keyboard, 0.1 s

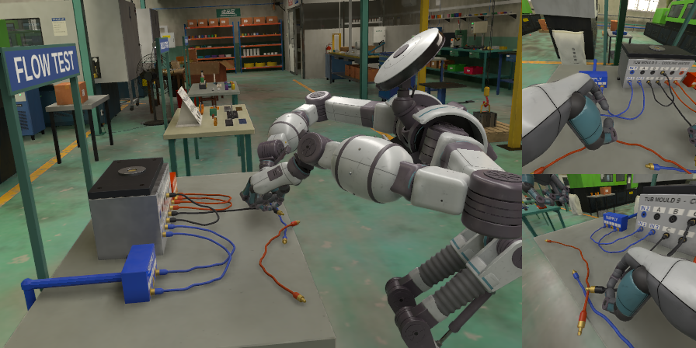R 8 611 1621, 33 83 -44, -81 1 -59, 0, tips 25 46 134, 28 65 135, 9 54 81. L -16 470 1312, -14 83 54, 96 -1 27, 9, tips 24 -37 133, 26 -80 135, 8 -54 93. Base. Camera 667, -1 28 96, 100 5 0

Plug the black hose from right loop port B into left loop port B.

R> r12 middle 0 1 -1
